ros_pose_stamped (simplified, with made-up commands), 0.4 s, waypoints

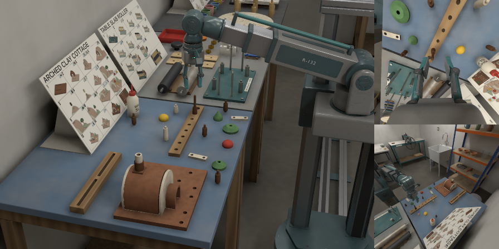R 130 -560 153, 1 0 -100, 50 -87 0, 36. Base. Camera 1691 -148 942, -83 -23 -51, -27 96 0
pose: {position: {x: 0.1304, y: -0.5603, z: 0.1532}, orientation: {x: -0.966, y: -0.257, z: -0.004, w: 0.000}}
gripper: {position: 0.0358}
base: {forward: 0.0000, left: 0.0000, turn_left: 0.000}

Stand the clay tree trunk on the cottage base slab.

pose: {position: {x: 0.1020, y: -0.5596, z: 0.1203}, orientation: {x: -0.966, y: -0.258, z: 0.000, w: 0.001}}
